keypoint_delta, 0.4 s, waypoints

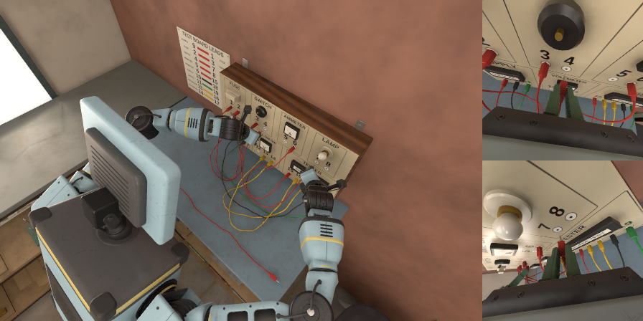R 255 826 554, 11 49 86, 52 71 -47, 12. L 61 821 734, 48 71 52, 73 0 -68, 12. Base. Camera 1099, 0 81 59, 100 0 0

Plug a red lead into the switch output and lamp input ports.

R503498505504510493491493504 L502500504493500507510500492 B500500500
